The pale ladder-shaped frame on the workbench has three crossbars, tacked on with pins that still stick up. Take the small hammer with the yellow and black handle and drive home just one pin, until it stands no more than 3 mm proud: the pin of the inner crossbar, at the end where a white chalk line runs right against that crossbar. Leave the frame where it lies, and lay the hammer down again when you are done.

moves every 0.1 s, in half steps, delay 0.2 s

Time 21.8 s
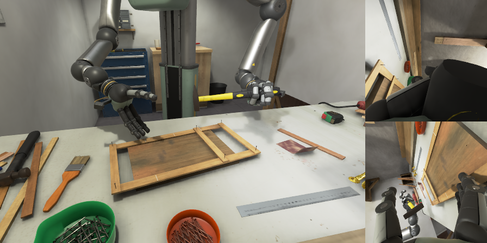C526 R469564386579540453465591521126t500425645i523574647m500574647r477574647e410514492 L562555386493503400497400497000t500507633i523539543m500518568r477537546e587486472

R498496504
hold
hold
L498496504505502507500
L488488501511506527500e518474512
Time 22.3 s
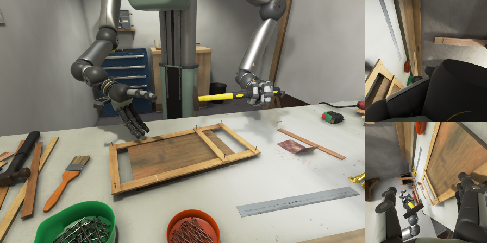C526 R469564387579541453465591521126t500425645i523574647m500574647r477574647e409514492 L562555386493503400497400497000t500507633i523539543m500518568r477537546e587486472

L479482497516510545500e522462526
L484484501512508535500e517470518
L498508504508502509500
L518604509519490460500
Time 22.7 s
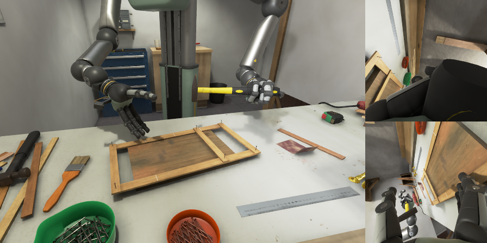C526 R469564386579540454465591521126t500425645i523574647m500574647r477574647e409515492 L560554385488507401513401492000t500507633i523539543m500518568r477537546e590482475

L527668515528484435500
L505534507507496488500
L476362492482512556500
R501496504 L477356491482514556500
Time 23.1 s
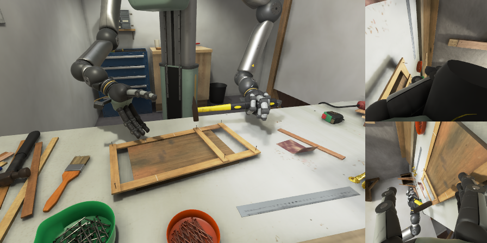C526 R469564386579541453465591521126t500425645i523574647m500574647r477574647e409515492 L562575387497521402492403479000t500507633i523539543m500518568r477537546e584490477

L491460501498504518500m500463455
L517598510516490463500
L527668515525484434500
L506534505507498488500m500462456
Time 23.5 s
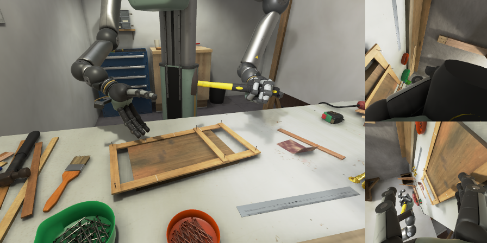C526 R469563387579540453465591521126t500425645i523574647m500574647r477574647e410515492 L559554385487510401516402488000t500507633i523539543m500518568r477537546e591481476

L476362492482512556500m500463455
L477360494482512556500m500462456
L492462503497504517500m500463455
L517598510516492463500m500462456
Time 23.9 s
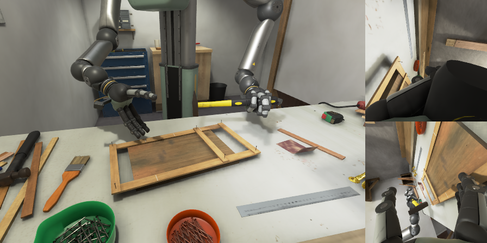C526 R469563386579540454465591521126t500425645i523574647m500574647r477574647e410515492 L560560385490513401509401487000t500507633i523539542m500518568r477537546e589484477

L529672514527484433500m500463455
L506548505509496482500m500462456
L482390495487508541500m500463455e546436486
L491394501494504523500m500462456e553426481
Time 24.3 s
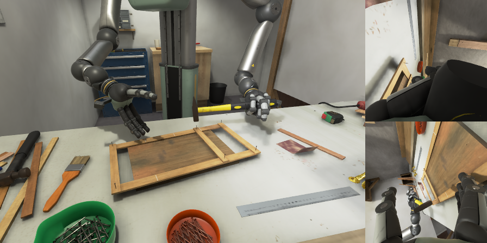C526 R469564387579541453465591521126t500425645i523574647m500574647r477574647e410515492 L562575387498522402491403479000t500507633i523539543m500518568r477537546e584490478

L506470508510496483500m500463455
L510506508510496476500
Lm500462456
Lm500463455
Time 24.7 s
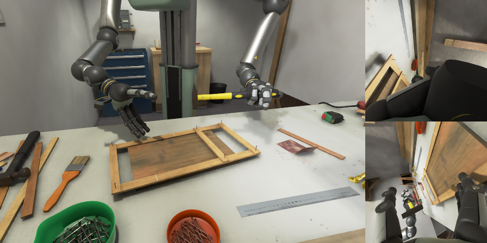C526 R469563387579540453465591521126t500425645i523574647m500574647r477574647e410515492 L562561387495520402495402480000t500507633i523539542m500518567r477537546e591480475

Lm500462456
Lm500463455
hold
hold
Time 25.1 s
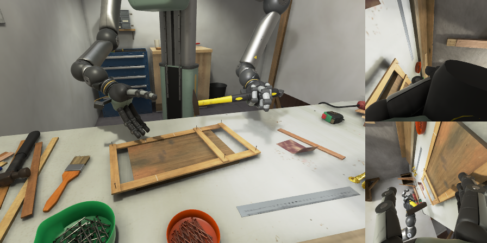C526 R469563387579540453465591521126t500425645i523574647m500574647r477574647e410515492 L562561387496521402493402480000t500507633i523539542m500518567r477537546e591480475

Lm500462456
Lm500463455
L494484502499502513500m500462456
L478432496487510552500m500463455
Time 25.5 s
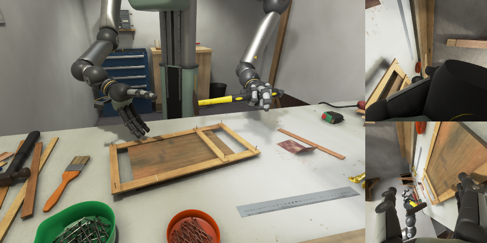C526 R469563387579540453465591521126t500425645i523574647m500574647r477574647e410515492 L562561387496521402493402480000t500507633i523539542m500518567r477537546e591480475

L468406493481518576500m500462456
L484476498496510537500m500463455
L510580508515496475500
L531666513528486430500
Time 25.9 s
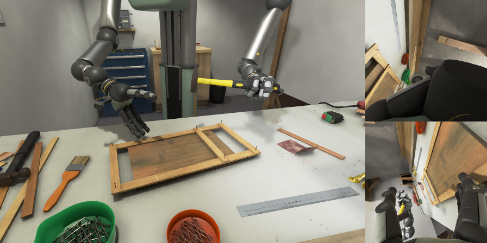C526 R469563387579540453465591521126t500425645i523574647m500574647r477574647e410515492 L558549385483508402525404488000t500507633i523539542m500518567r477537546e593477475

L529670514529486425500m500462456
L501514504505498494500m500463455
L475356495481512561500m500462456r500453473
L470324491473514574500m500463455r500458472
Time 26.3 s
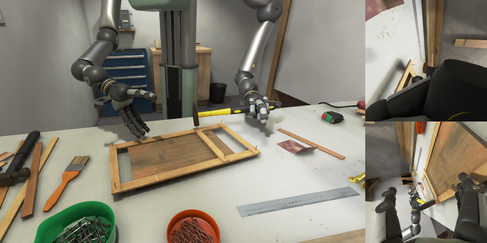C526 R469563387579541453465591521126t500425645i523574647m500574647r477574647e410515492 L562577387498527404488404474000t500507633i523539543m500518567r477537545e586488476

L478380496482510556500r500454473
L495484503498502508500r500452473
L514582507514494464500r500451473
L531666513526486429500m500462456
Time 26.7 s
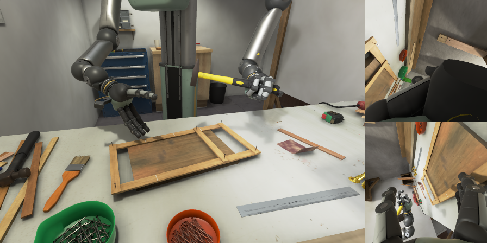C526 R469563387579540453465591521126t500425645i523574647m500574647r477574647e410515492 L558549385483509402527404487000t500507633i523539542m500518567r477537545e593476475

L531668513528486428500m500463455
R499498503 L501510504504498495500m500462456e499500491
L473356496481512561500m500463455
L468324493474514576500r500456473
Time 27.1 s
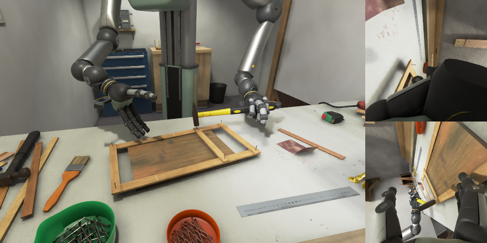C526 R469563387579541453465591521126t500425645i523574647m500574647r477574647e410515492 L563577387498526403488404474000t500508633i523539542m500518567r477537545e584490477

L478378496482512556500r500453473
L497482502498502508500r500451473
L514582507514494464500
L531666513526486429500m500462456
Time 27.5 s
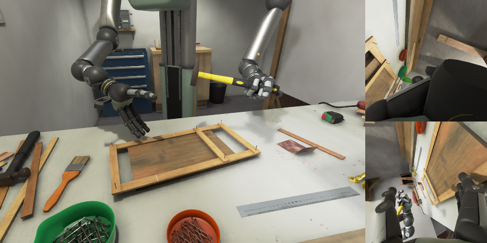C526 R469563387579540453465591521126t500425645i523574647m500574647r477574647e410515492 L557549385483508402527404487000t500508633i523539541m500518567r477537545e593477475

L529670514529484425500m500463455
L502518506506498491500m500462456
L482378498487510548500m500463455r500453473
L491394501494504523500m500463455r500458473
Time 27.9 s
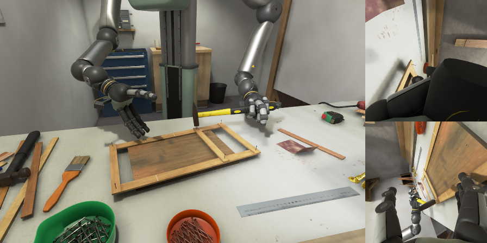C526 R469563387579541453465591521126t500425645i523574647m500574647r477574647e410515492 L563577387498526404487404474000t500508633i523539542m500518567r477537545e584490476

L507468507509496482500r500454473
L509500506509496477500m500462456r500452474
L502500503m500463455r500451473
Lm500462456
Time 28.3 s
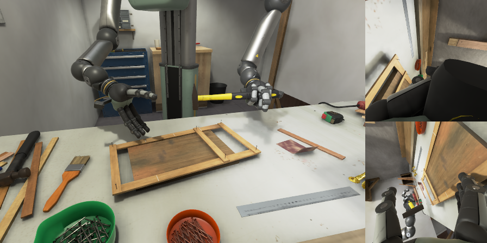C526 R469563387579540453465591521126t500425645i523574647m500574647r477574647e410515492 L562562387494524403496403476000t500508634i523539541m500518567r477538545e592478474

Lm500463455
Lm500462456
Lm500463455
Lm500462456
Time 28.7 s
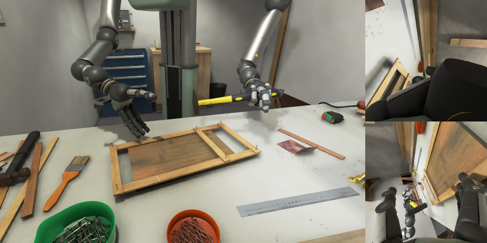C526 R469563387579540453465591521126t500425645i523574647m500574647r477574647e410515492 L562562387495525403492403475000t500508634i523539541m500518567r477538545e592478474

R499500503 Lm500463455
R500514500
R500526500
R498526501
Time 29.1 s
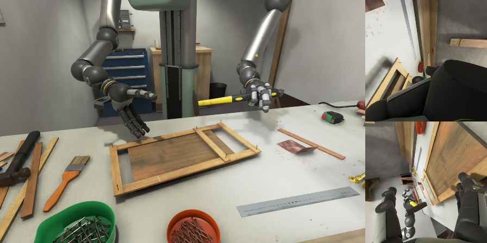C526 R469564387579540453465591521126t500425645i523574647m500574647r477574647e410514491 L562562387495525403492403475000t500508634i523539540m500518567r477538545e592478474

R499518503 Lm500462456
R501508504 Lm500463455
Lm500462456
Lm500463455
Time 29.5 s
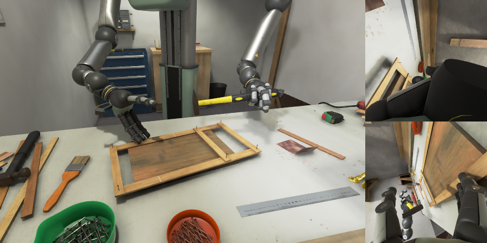C526 R469569386579540453465592520126t500425645i523573647m500573647r477574647e410513489 L562562387495525403492403475000t500508634i523539540m500518567r477538545e592478474

Ri500502499m500502499 Lm500462456
Lm500463455
L496488501500500510500m500462456
Ri500503499m500503499 L481442494488506547500m500463455
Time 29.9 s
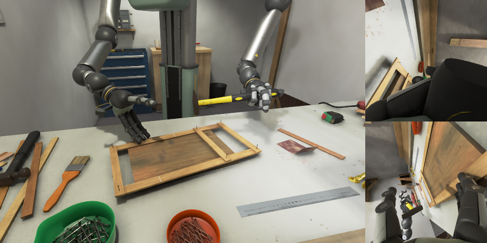C526 R469569386579541453465591520126t500425645i523573647m500572647r477574647e410513489 L562562387495525403492403475000t500508634i523539540m500518567r477538545e592478474

L468410488479512580500
L483474497492508542500
Ri500503499m500503499 L510570508511496480500m500462456
Ri500503499 L531652513525486434500m500463455
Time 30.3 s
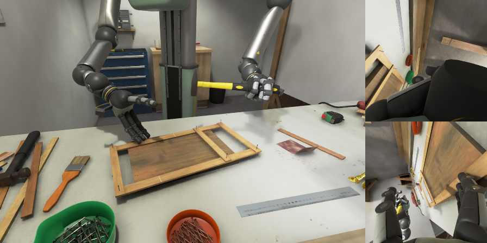C526 R469569386579540453465591520126t500425645i523573647m500573647r477574647e410513489 L558551385485512402524404485000t500508634i523539540m500518567r477538545e593476475

Rm500504499 L533668514530484424500m500462456
Ri500503499 L505532507509496484500m500463455
L476374497483512557500m500462456e551426487
Ri500504499m500504498 L468330493473516574500m500463455r500458473e556414483
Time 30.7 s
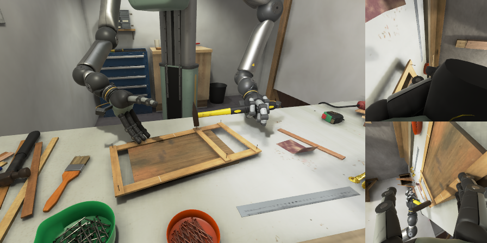C526 R469569386579541453465591520126t500425645i523573647m500573647r477574647e410513489 L563579387501529404488405471000t500509634i523539541m500518567r477538545e585488476

Ri500504498 L474372494480512560500m500462456r500455473
L493472500496502515500m500463455r500452474
Rm500504498 L513568508512494468500m500462456r500451473
L531652513525488430500m500463455
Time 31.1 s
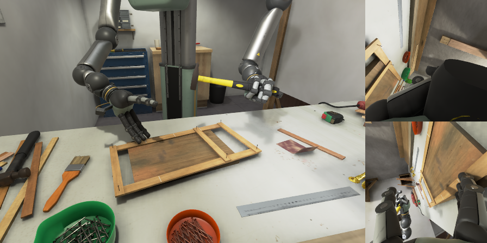C526 R469569386579541453465591520126t500425645i523574647m500574647r477574647e410513489 L558551385484511402526405485000t500509634i523539540m500518567r477538545e593477474

L535672515531486421500m500462456
L506530505508496487500m500463455
Rm500504498 L475370495482510558500m500462456r500453473
L467332491475514573500m500463455r500457473
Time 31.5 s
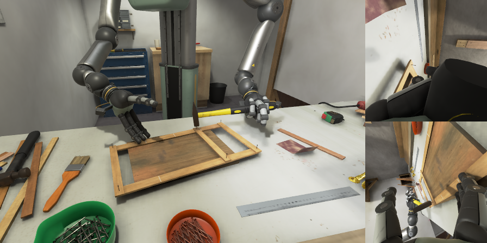C526 R469569386579541453465591520126t500425645i523574646m500574647r477574647e410513489 L563578387500529404488405471000t500509634i523539541m500518567r477538544e586488475

L474374494481512557500m500462456r500454474
L494472502495504513500r500451474
L513570508512494468500
L529652514526486431500m500463455
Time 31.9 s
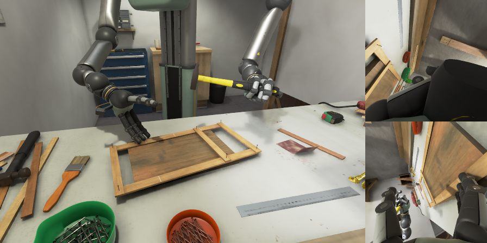C526 R469569386579540453465591520126t500425645i523574646m500574646r477574647e410513489 L558551385484512402525404484000t500509634i523539539m500518567r477538545e593476475

L533670514530484424500m500462456
Ri500504499 L506530505508498487500m500463455
Rm500504499 L475370495482512558500m500462456r500453473e553422486
L468328493473514574500t500496499m500462455r500459473
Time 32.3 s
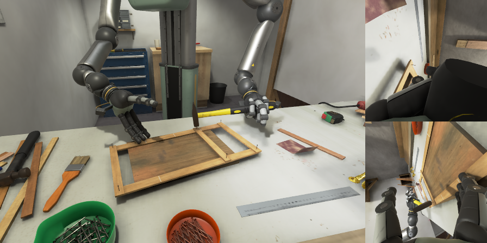C526 R469569386579540453465591520126t500425645i523574646m500574646r477574647e410513489 L563579387501529404488405471000t500509634i523539541m500518567r477538544e586488476

L475376495481512557500m500462456r500456474
L493472500496504512500m500462455r500453474
L513570505512494468500m500462456r500451474
Ri500504498 L531652513526486431500m500462455
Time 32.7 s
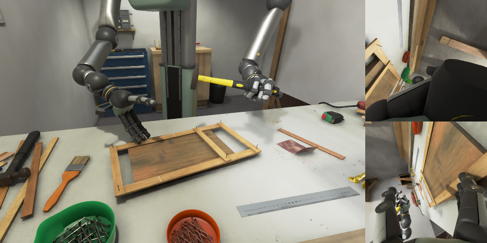C526 R469569386579540453465591520126t500425645i523574647m500574647r477574647e410513489 L558551385484511402525405485000t500509634i523539539m500518567r477538544e593476474

L533672516529484422500m500462456
L505530507508496487500m500462455
Rm500504498 L475370495483512560500m500462456r500453473
Ri500504498 L469328490473514574500m500462455r500459473
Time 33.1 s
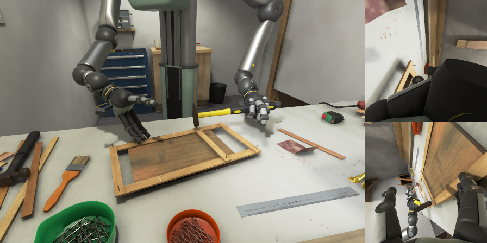C526 R469569386579541453465591520126t500425645i523574647m500574647r477574647e410514489 L563578387500528404487405472000t500509634i523539540m500518567r477538544e584490476

L475376495481512557500m500462456r500456474
L494474502496504512500r500453474
L513570508512494468500r500451474
L531652513526486431500m500462455
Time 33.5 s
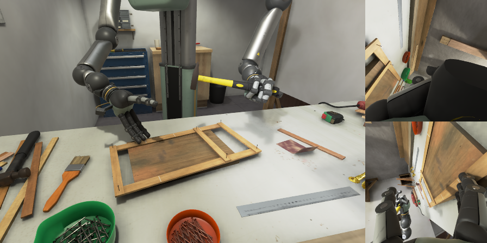C526 R469569386579541453465591520126t500425645i523574647m500574647r477574647e410513489 L558551385484512402525404484000t500509634i523539539m500518567r477538544e593476475

L532670515530484424500m500462456
L503528505508498487500m500462455
L475368495482512558500m500462456r500453474e553422486
L470328491473514574500m500462455r500457474
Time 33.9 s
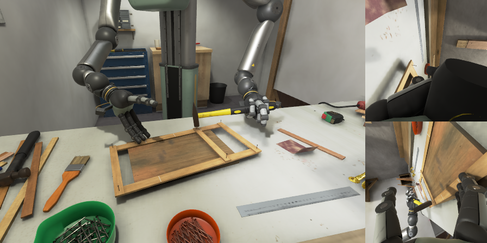C526 R469569386579541453465591520126t500425645i523574646m500574647r477574647e410513489 L563578387500529404487405471000t500510634i523539540m500518567r477538544e584490476

L475374495481512557500m500462456r500454474
L493472500495504513500r500451474
L513570505510494469500r500450474
L531652513526486431500m500462455
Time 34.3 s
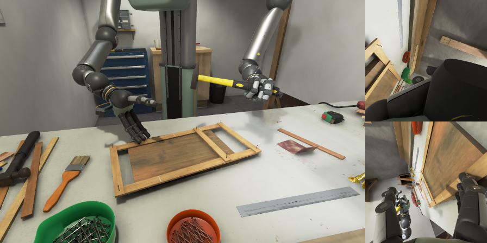C526 R469569386579540453465591520126t500425645i523574646m500574647r477574647e410513489 L558551385484512402525405484000t500510634i523539539m500518567r477538544e593477474

L533672516532484423500m500462456
L505532507509496484500m500462455
L475370495482512558500m500462456r500453474
L469328490473514574500m500462455r500459474
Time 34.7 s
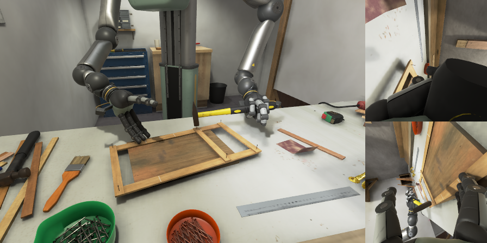C526 R469569386579541453465591520126t500425645i523574646m500574647r477574647e410513489 L563579387501530404487405471000t500510634i523539540m500518567r477538544e586488476

L474374494482512558500m500462456r500456474
L494474502496504515500r500452475
L513568508511494470500r500451474
Ri500503499 L531652513525486430500m500462455r500450474
